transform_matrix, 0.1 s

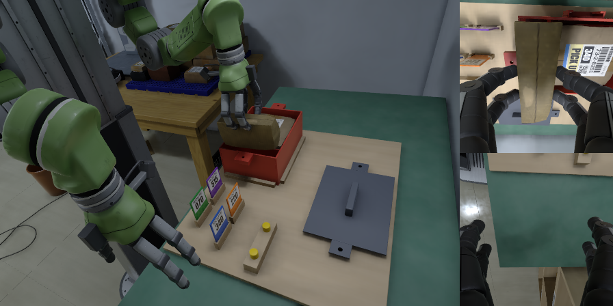R 427 -257 174, 4 6 -100, 99 15 5, 126, tips 18 -74 147, 18 74 147, -18 74 147, -18 -74 147. L 383 137 190, 8 1 -100, -10 100 0, 43, tips 18 29 146, 18 -29 146, -18 -29 146, -18 29 146. Base. Camera 732 -378 565, -50 62 -60, 84 53 -16
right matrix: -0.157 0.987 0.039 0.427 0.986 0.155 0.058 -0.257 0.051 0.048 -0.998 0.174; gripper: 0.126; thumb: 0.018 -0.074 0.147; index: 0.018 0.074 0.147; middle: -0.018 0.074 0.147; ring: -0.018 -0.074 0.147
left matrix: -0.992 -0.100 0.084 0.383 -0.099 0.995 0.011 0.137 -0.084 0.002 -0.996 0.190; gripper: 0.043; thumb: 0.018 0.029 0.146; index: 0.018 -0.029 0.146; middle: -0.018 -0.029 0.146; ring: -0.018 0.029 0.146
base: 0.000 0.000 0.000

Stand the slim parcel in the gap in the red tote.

right matrix: -0.157 0.987 0.039 0.427 0.986 0.155 0.058 -0.257 0.052 0.048 -0.998 0.174
left matrix: -0.991 -0.100 0.090 0.381 -0.099 0.995 0.007 0.135 -0.091 -0.002 -0.996 0.186; gripper: 0.028; thumb: 0.018 0.018 0.143; index: 0.018 -0.012 0.141; middle: -0.018 -0.012 0.141; ring: -0.018 0.012 0.141
